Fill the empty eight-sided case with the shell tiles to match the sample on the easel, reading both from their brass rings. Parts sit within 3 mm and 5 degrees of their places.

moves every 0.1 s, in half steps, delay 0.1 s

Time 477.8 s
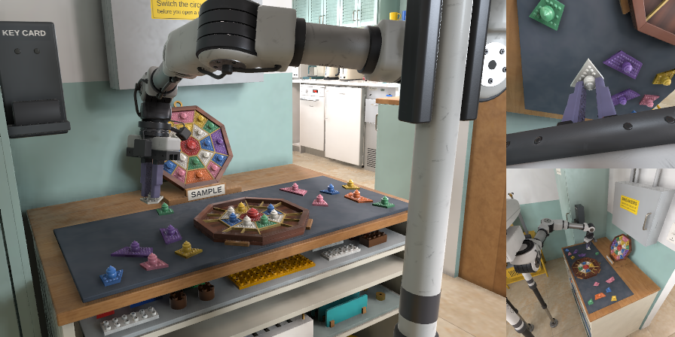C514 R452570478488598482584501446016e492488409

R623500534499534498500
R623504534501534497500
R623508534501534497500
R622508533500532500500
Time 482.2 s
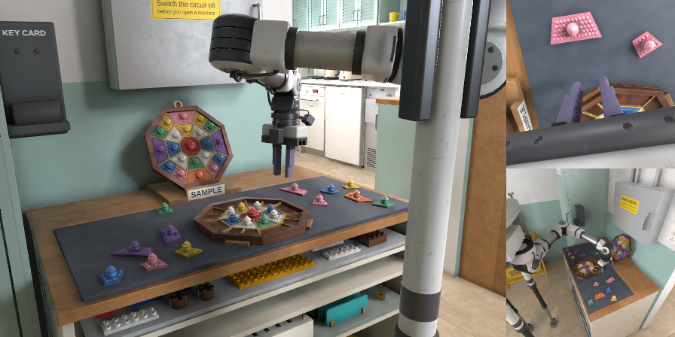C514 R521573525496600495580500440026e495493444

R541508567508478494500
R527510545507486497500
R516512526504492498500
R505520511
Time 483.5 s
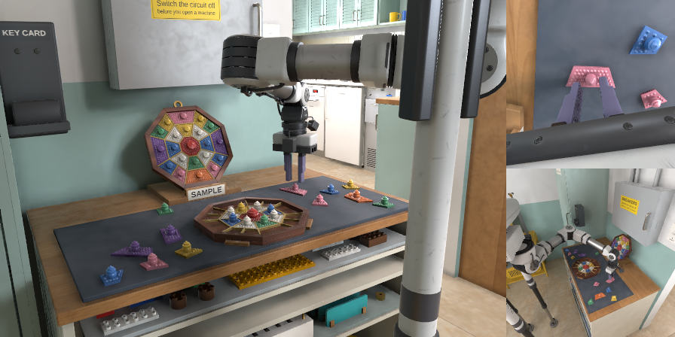C514 R528583535500600500586500449026e497501453

R500518500
hold
R500500500
R500500500501500502475
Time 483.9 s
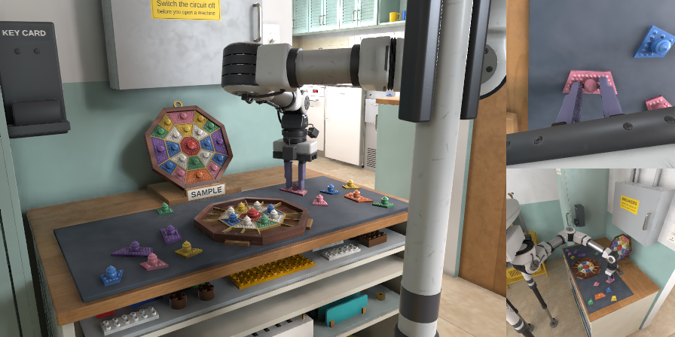C514 R528586535500600500586500449026e497503453

hold
hold
hold
hold
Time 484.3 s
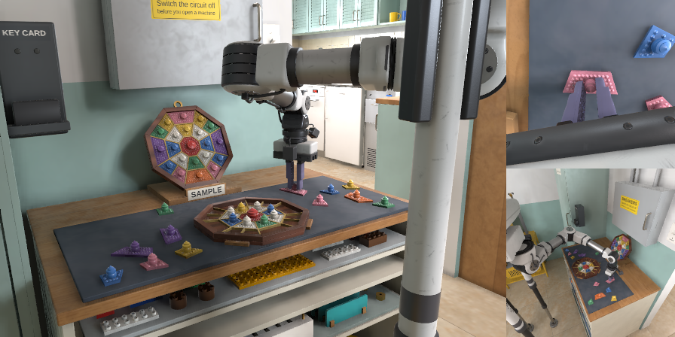C514 R528586535499600500586501449016e497503453

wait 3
R500482500
R500466500
R496454495500506500500
R489452490499514498500
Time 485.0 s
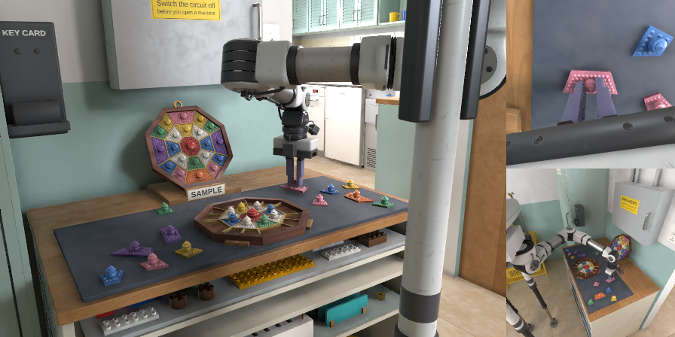C514 R528582535499600500586501449016e497499452

R472454477499532498500
R458460464500552500500
R443472451500570500500
R435484444498582501500
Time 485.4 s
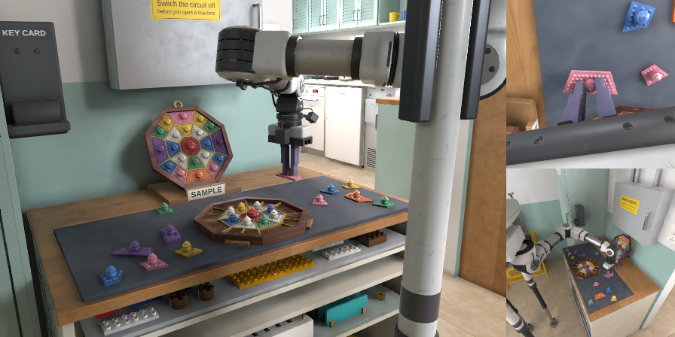C514 R520572528499600501564501423016e494495443

R431494439498588501500
R429496440500590500500
R428500438500590500500
R430502437500592500500
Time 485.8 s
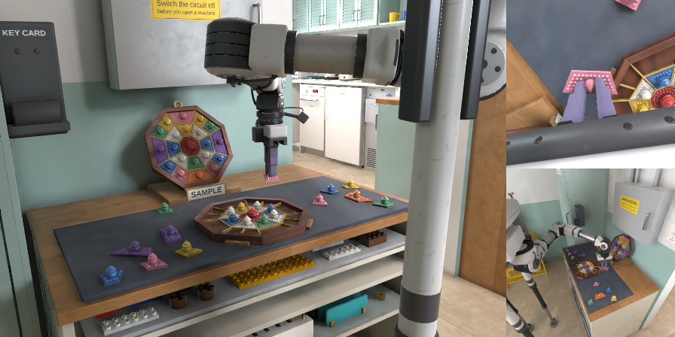C514 R507571518500600500515500401016e491494428

R430506437498592501500
R432508441498588501500
R437508447500578500500
R448510458500566500500
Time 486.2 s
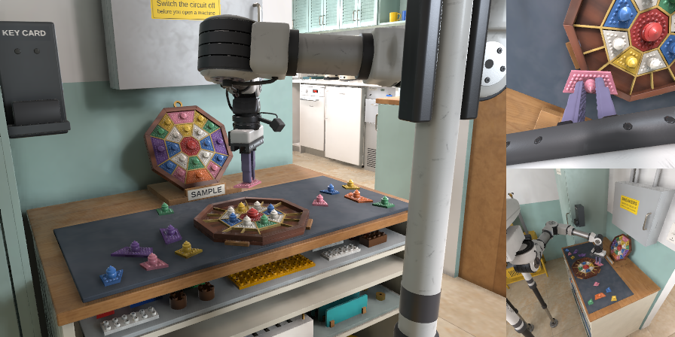C514 R492573504500600500448500414016e491495415

R465516472500546500500
R482526484500526500500
R492532493500510500500
R497532497
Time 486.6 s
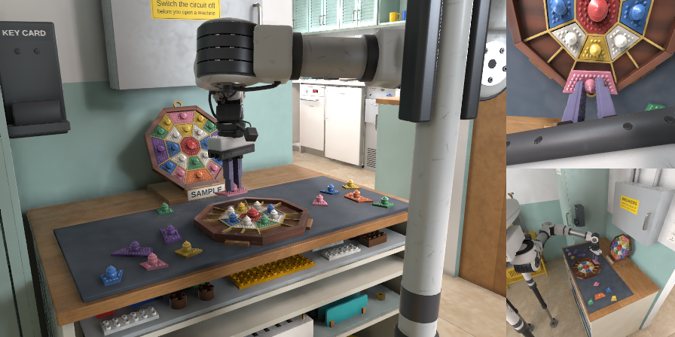C514 R487576500500600500431500428016e491498411

R500520500
hold
hold
hold
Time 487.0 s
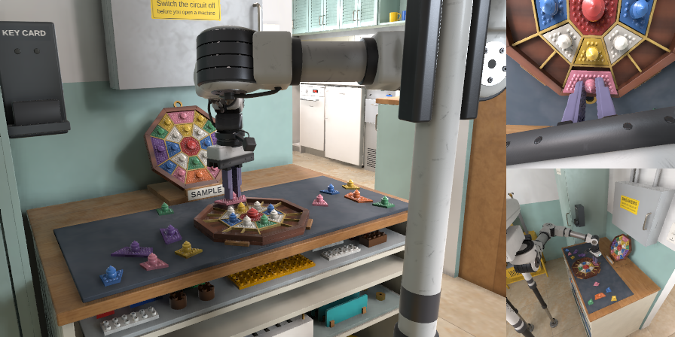C514 R487580500500600500430500428016e491499412

R500502500
R502506499
R502512499
R500514500
R498514501
